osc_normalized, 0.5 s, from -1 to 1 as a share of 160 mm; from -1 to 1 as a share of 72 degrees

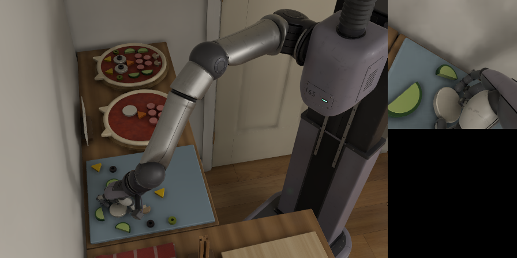R 633 -211 9, 0 0 -100, 50 -87 0, 32, tips 13 8 92, 13 70 92, 5 37 62, -8 34 55. Base. Camera 929 390 987, -48 -50 -72, -73 68 1

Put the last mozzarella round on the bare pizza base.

[0.000, 0.000, -0.006, 0.000, 0.000, 0.000, 0.74, 0.004, 0.056, -0.011, 0.009, -0.057, -0.014, 0.000, -0.002, -0.015, 0.000, 0.000, -0.013, 0.000, 0.000, 0.000]
